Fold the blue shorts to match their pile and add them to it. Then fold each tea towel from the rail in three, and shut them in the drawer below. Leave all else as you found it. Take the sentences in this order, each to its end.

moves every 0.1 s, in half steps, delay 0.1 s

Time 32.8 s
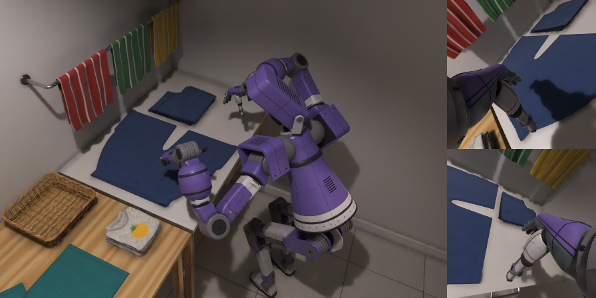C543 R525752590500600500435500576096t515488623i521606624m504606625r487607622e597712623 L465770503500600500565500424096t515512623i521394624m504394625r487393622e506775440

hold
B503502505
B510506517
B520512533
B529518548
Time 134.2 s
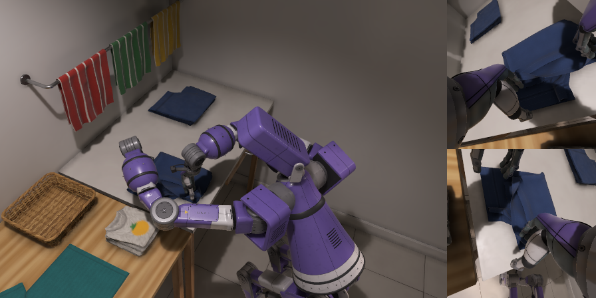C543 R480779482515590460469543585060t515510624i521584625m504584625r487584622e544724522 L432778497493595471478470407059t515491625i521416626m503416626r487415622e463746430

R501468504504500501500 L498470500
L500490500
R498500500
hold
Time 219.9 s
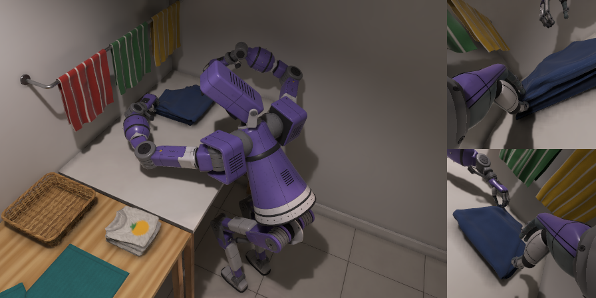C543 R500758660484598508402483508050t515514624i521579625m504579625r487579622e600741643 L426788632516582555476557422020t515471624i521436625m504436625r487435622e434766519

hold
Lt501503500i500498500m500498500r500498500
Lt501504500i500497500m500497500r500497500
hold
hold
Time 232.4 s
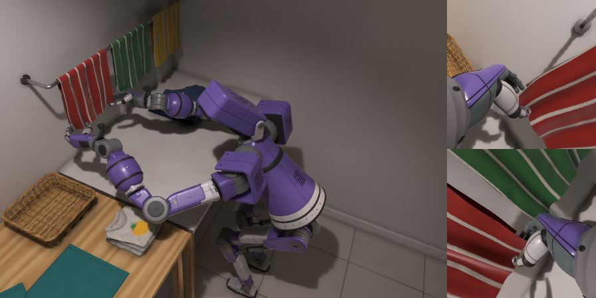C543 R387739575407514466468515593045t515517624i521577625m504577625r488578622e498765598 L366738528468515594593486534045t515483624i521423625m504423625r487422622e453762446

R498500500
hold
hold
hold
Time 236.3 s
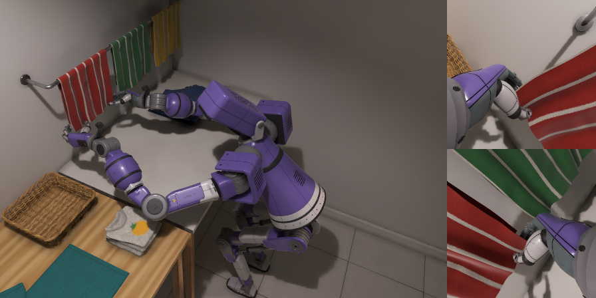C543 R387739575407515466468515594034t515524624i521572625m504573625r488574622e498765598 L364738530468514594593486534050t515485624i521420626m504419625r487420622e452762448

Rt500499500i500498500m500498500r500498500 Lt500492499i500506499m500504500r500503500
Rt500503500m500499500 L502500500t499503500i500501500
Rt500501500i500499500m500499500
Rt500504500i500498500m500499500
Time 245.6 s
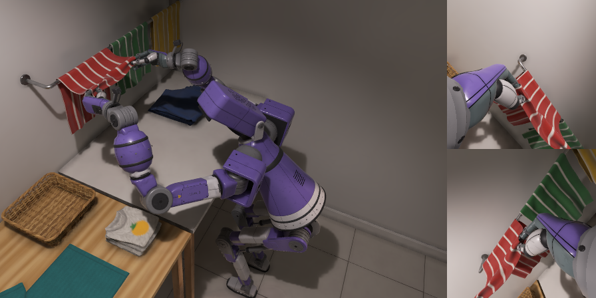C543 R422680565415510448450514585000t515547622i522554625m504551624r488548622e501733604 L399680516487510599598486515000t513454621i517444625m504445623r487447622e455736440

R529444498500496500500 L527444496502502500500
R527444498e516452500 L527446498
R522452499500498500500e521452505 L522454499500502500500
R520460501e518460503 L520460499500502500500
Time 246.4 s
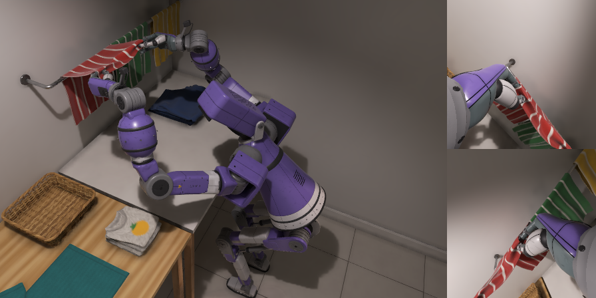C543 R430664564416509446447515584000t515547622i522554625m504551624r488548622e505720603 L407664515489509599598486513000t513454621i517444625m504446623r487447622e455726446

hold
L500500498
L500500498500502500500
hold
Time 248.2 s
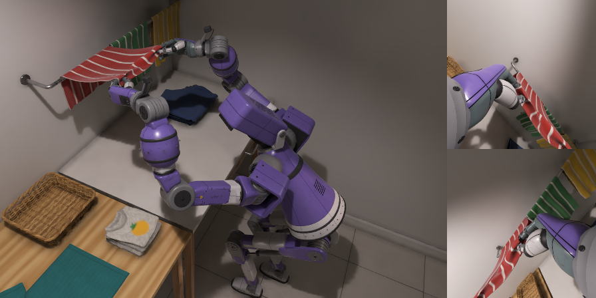C543 R455664550416509446448515584000t515547622i522554625m504551624r488548622e530719589 L432663501490509599598486511000t513454621i517444625m504445623r487447622e480725432

B450506499
B461505499
B476503499
R493504505500500500500 B490501499
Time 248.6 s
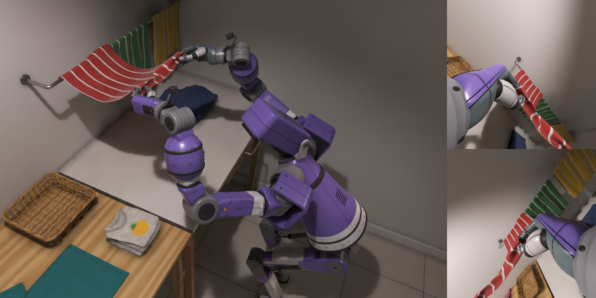C543 R470663541416509446448515584000t515547622i522554625m504551624r488548622e544719581 L447663492490509599598486511000t513454621i517444625m504445623r487447622e493725424

hold
hold
hold
hold
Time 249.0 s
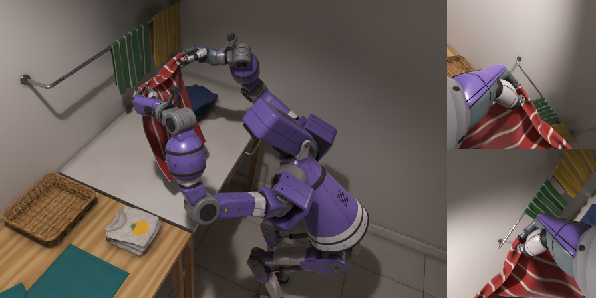C543 R470664541416509446448515584000t515547622i522554625m504551624r488548622e546719579 L446664492490510599598486511000t513454621i517444625m504445623r487447622e494725423

hold
hold
hold
hold
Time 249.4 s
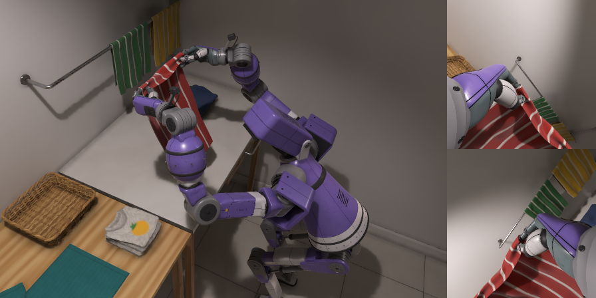C543 R470664541416509446448515584000t515547622i522554625m504551624r488548622e546719579 L447664492490510599598486511000t513454621i517444625m504445623r487447622e494725423

hold
hold
hold
hold
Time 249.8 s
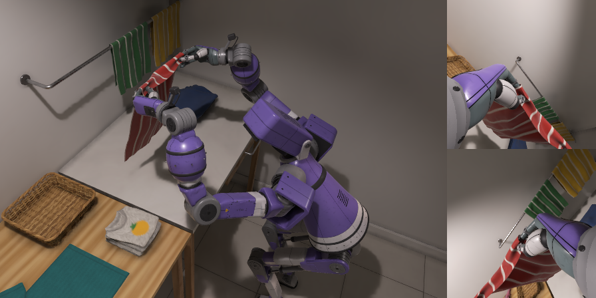C543 R470664541416509446448515584000t515547622i522554625m504551624r488548622e546719579 L447663492490510599598486511000t513454621i517444625m504445623r487447622e495725422

hold
hold
hold
hold
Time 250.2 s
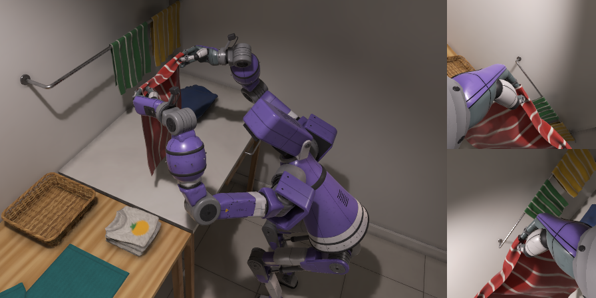C543 R470664541416509446448515584000t515547622i522554625m504551624r488548622e546719579 L447663492490510599598486511000t513454621i517444625m504445623r487447622e495725422

hold
hold
hold
hold
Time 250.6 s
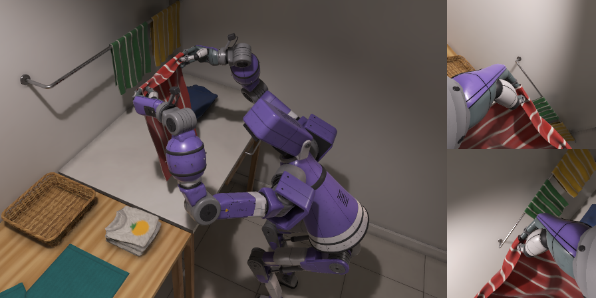C543 R470664541416509446448515584000t515547622i522554625m504551624r488548622e546719579 L447663492490510599598486511000t513454621i517444625m504445623r487447622e495725422

hold
hold
hold
hold
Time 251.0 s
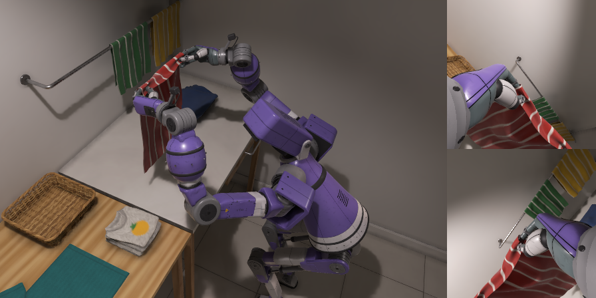C543 R470664541416509446448515584000t515547622i522554625m504551624r488548622e546719579 L447663492490510599598486511000t513454621i517444625m504445623r487447622e495725422

hold
hold
hold
hold
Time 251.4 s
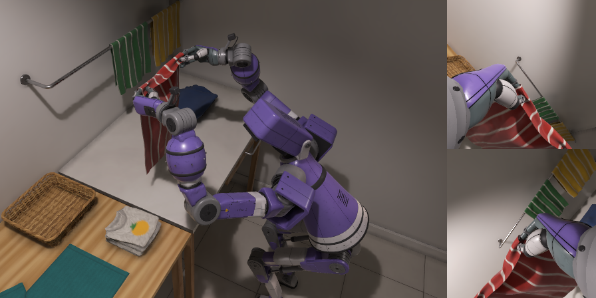C543 R470664541416509446448515584000t515547622i522554625m504551624r488548622e546719579 L447663492490510599598486511000t513454621i517444625m504445623r487447622e495725422

hold
hold
hold
hold
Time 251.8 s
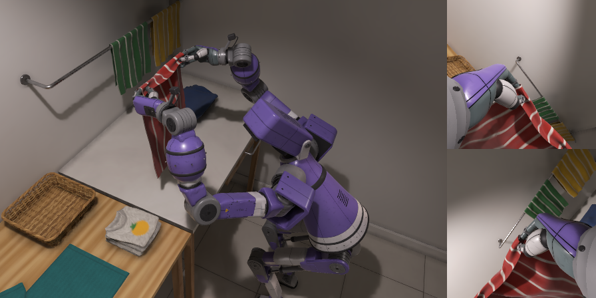C543 R470664541416509446448515584000t515547622i522554625m504551624r488548622e546719579 L447663492490510599598486511000t513454621i517444625m504445623r487447622e495725422

hold
hold
hold
hold
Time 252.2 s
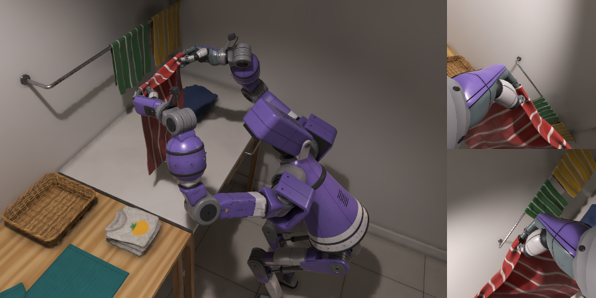C543 R470664541416509446448515584000t515547622i522554625m504551624r488548622e546719579 L447663492490510599598486511000t513454621i517444625m504445623r487447622e495725422

hold
hold
hold
hold
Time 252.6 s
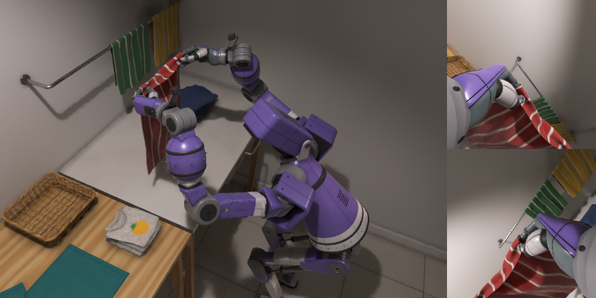C543 R470664541416509446448515584000t515547622i522554625m504551624r488548622e546719579 L447663492490510599598486511000t513454621i517444625m504445623r487447622e495725422

hold
hold
hold
hold
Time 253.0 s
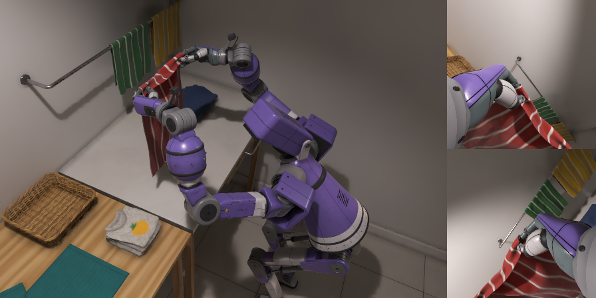C543 R470664541416509446448515584000t515547622i522554625m504551624r488548622e546719579 L447663492490510599598486511000t513454621i517444625m504445623r487447622e495725422

hold
hold
hold
hold
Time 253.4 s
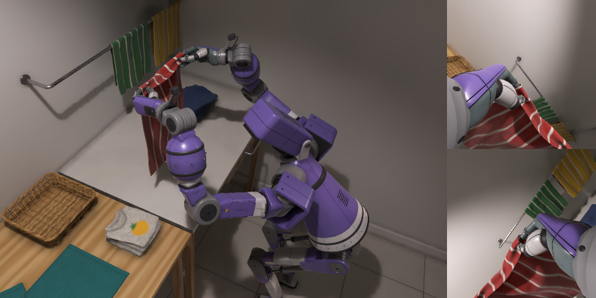C543 R470664541416509446448515584000t515547622i522554625m504551624r488548622e546719579 L447663492490510599598486511000t513454621i517444625m504445623r487447622e495725422

hold
hold
hold
hold
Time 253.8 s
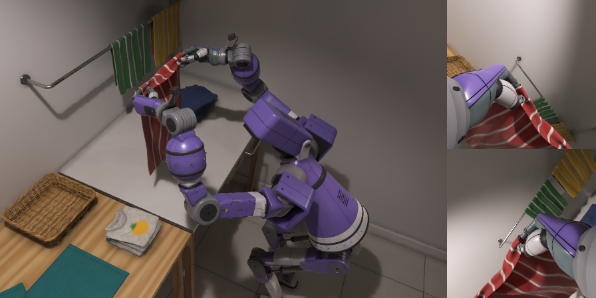C543 R470664541416509446448515584000t515547622i522554625m504551624r488548622e546719579 L447663492490510599598486511000t513454621i517444625m504445623r487447622e495725422

hold
hold
hold
R504500501 L504500501
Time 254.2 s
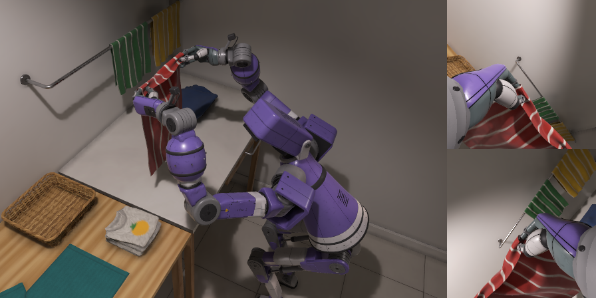C543 R470664541416509446448515584000t515547622i522554625m504551624r488548622e546719579 L447663492490510599598486511000t513454621i517444625m504445623r487447622e495725422

R510502502 L510502502
R515502504 L516502502
R519502505500498500500 L519504505500502500500
R523504506 L523504506500502498500
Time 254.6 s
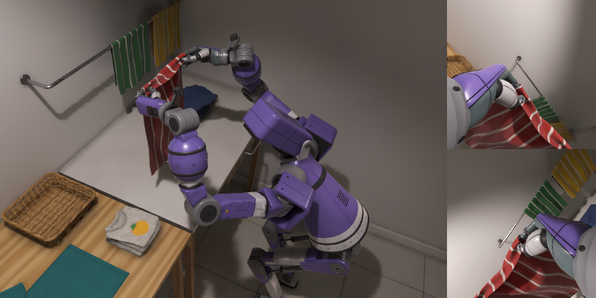C543 R473664542416509446448515584000t515547622i522554625m504551624r488548622e547720581 L450664493490509599598486511000t513454621i517444625m504445623r487447622e495726422

R527506506498498498500 L527506506500502498500
R533506507 L533506507
R535506508500496500500 L535508508498502500500
R533508507500496500500 L536508506498504498500
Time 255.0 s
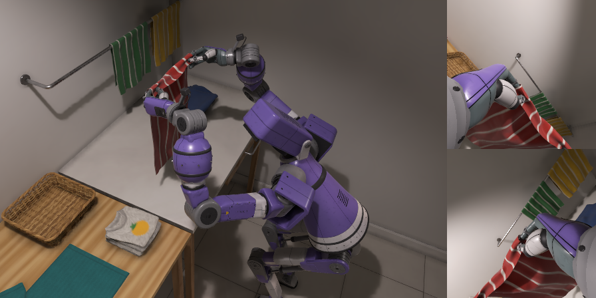C543 R479665543417509445447516583000t515547622i522554625m504551624r488548622e548721583 L456665494491509599598485510000t513454621i517444625m504446623r487447622e495727420

R533510507 L536508506
R534508505498498498500 L534508505
R536508506 L533508507500502500500
R533510507500496498500 L533510507500504498500
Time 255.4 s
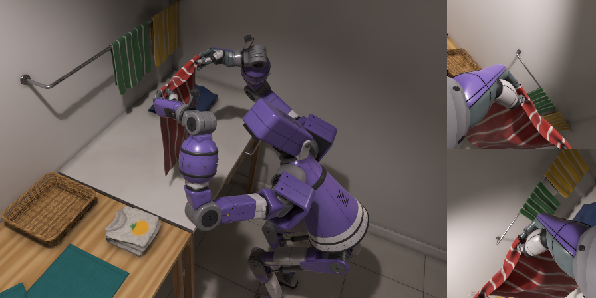C543 R486667544418509444445517582000t515547622i522554625m504551624r488548622e550723587 L463667495493510599598484509000t513454621i517444625m504446623r487447622e495727419

R533510507 L535512508
R534510505 L536512506
R536510506498498500500e519506521 L534510505500502498500
R534512505498496500500e517506519 L534510505
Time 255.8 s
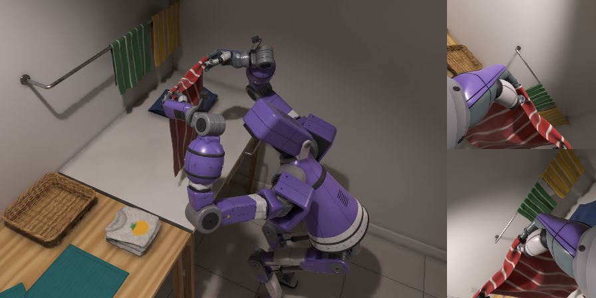C543 R495670546419509442444517581000t515547622i522554625m504551624r488548622e554725591 L471670497495509599598482507000t513454621i517444625m504446623r487447622e496729417

R533512507 L533510507498504500500
R534512505500496498500 L534512505498504500500
R532512505e522500518 L532512505
R532512503498498498500e532498525 L532512505500502498500e506500489
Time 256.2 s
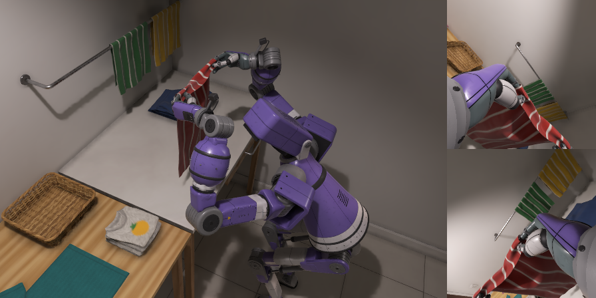C543 R501672547420510440442518580000t515548622i522554626m504551624r488548622e556727594 L478672498496510599598482505000t513454621i517444625m504445623r487447622e496729416

R534512505498498498500e534500528 L534512505500502498500
R534514505498496498500e531502523 L534514503498504498500
R532514505498496498500e534504526 L534516505498504498500
R532516505498496498500e531504521 L532516505499504496500
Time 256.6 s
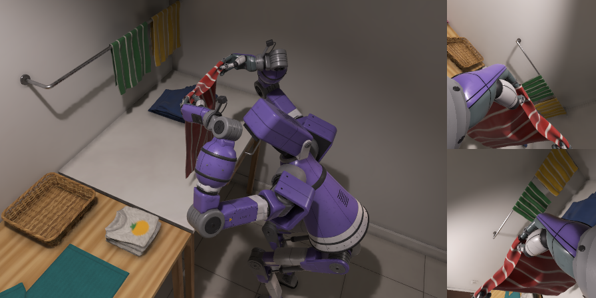C543 R509675548422510439441520578000t515548622i522555626m504551624r488548622e564727600 L486675499499510599598480503000t513454621i517444625m504445623r487447622e498729414

R532516503 L532514503
R532518503500496498500 L530516503500502498500
R532518505498496498500 L532518503500504498500
R532518505e530506517 L532518505498504498500
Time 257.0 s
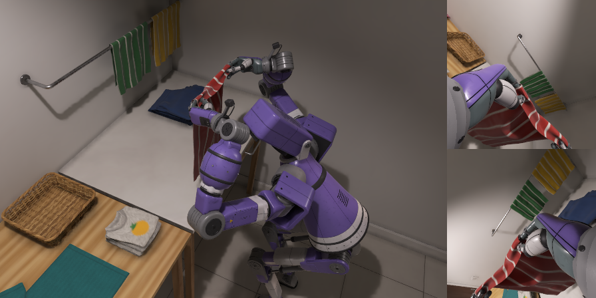C543 R515678548423510437440521577000t515548622i522555626m504551624r488548622e568728603 L491678499500510599598479502000t513454621i517444625m504445623r487447622e498729413

R532518505498498498500e541502521 L532518505498504498500
R530516503e538502518 L530518503
R528516502500496498500 L526518502500502498500
R522514501500496498500 L522514501500502498500
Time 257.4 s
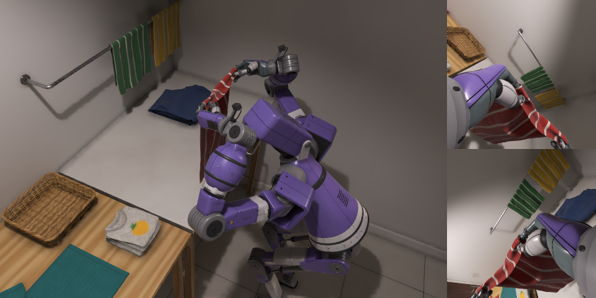C543 R521682549424510436439522576000t515548622i522555626m504551624r488548622e575730607 L498682500502510599597477500000t513454621i517444625m504445623r487447622e498730412

R518512503498498498500 L518512503
R514510502 L514510502498502500500
R510508502500498498500 L510506500
L506502499
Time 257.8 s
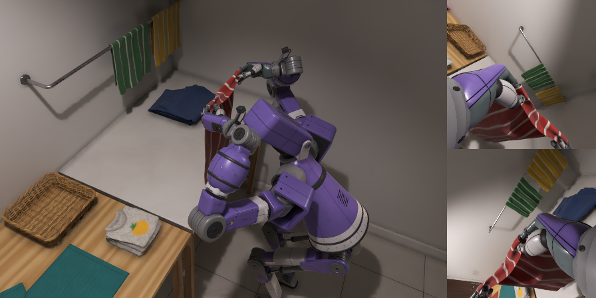C543 R525685549425510435438524575000t515548622i522555626m504551624r488548622e578732609 L502685501504511599597477499000t513454621i517444625m504445623r487447622e499730411

R502500500
hold
hold
hold
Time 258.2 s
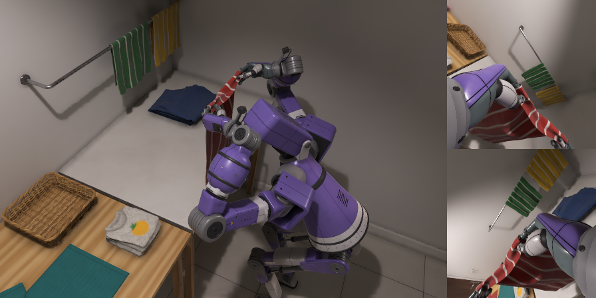C543 R526685550425511434438524575000t515548622i522555626m504551624r488548622e578732609 L502685500504511599597477499000t513454621i517444625m504445623r487447622e499730411

hold
hold
hold
hold
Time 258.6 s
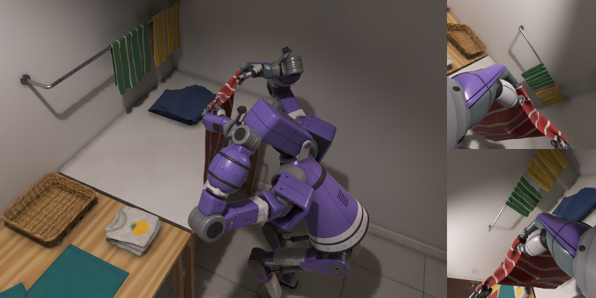C543 R526685550425511434438524575000t515548622i522555626m504551624r488548622e578732609 L502685500504511599597477499000t513454621i517444625m504445623r487447622e499730411

hold
hold
hold
hold
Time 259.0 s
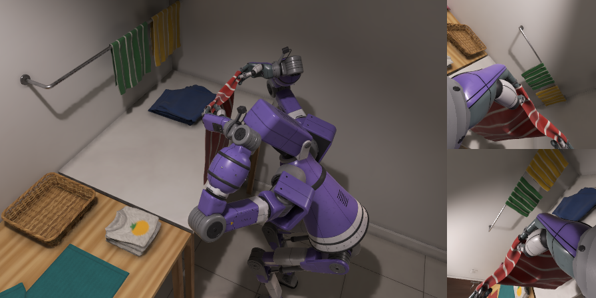C543 R526685550425511434438524575000t515548622i522555626m504551624r488548622e578732609 L502685500504511599597477499000t513454621i517444625m504445623r487447622e499730411

hold
hold
hold
R496506501 L497506504500500498500
R491512505 L491512505
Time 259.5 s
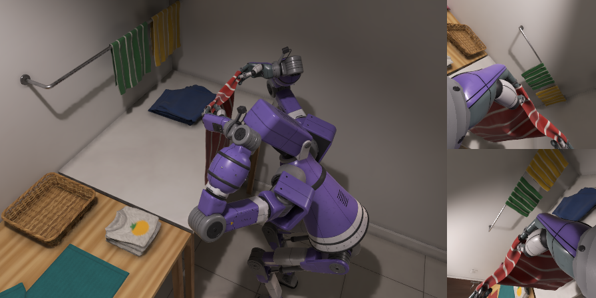C543 R525685550425511434438524575000t515548622i522555626m504551624r488548622e578732609 L502685501504511599597476499000t513454621i517444625m504445623r487447622e499730411

R485516508498502500500 L485518508
R480522509 L480522509
R474528510500502498500 L476530512500498498500
R470532513500502498500 L470532513
